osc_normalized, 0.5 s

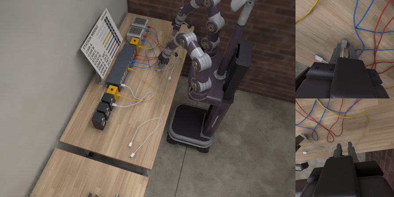R 349 -315 182, 22 1 -98, 0 -100 -1, 22. L 392 -56 60, 30 14 -94, 40 -92 -1, 28. Base. Camera 131 1145 1551, 15 -50 -85, -96 -29 0

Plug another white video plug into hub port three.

[0.000, 0.003, 0.001, 0.000, 0.000, 0.000, 0.54, -0.004, -0.009, -0.107, 0.004, -0.017, 0.048, 0.41, 0.000, 0.000, 0.000]
